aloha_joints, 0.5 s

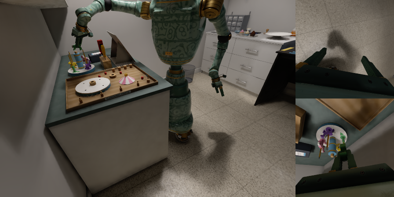R joints 124 60 -129 87 -137 94 -110, 541 -531 1044, 18 -50 -84, 94 34 0, 16. L joints -47 15 -13 67 -53 -38 31, -123 392 543, 8 46 -89, 84 45 31, 110. Torso joints 337. Base. Camera 1104 468 1233, -67 -49 -55, -56 83 -6
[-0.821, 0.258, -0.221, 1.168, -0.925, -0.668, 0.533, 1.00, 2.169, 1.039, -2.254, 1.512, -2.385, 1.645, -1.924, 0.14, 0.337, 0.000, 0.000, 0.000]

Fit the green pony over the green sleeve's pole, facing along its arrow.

[-0.821, 0.258, -0.221, 1.167, -0.925, -0.668, 0.533, 1.00, 2.000, 1.006, -2.194, 1.044, -2.238, 1.443, -2.123, 0.09, 0.337, 0.000, 0.000, -0.001]
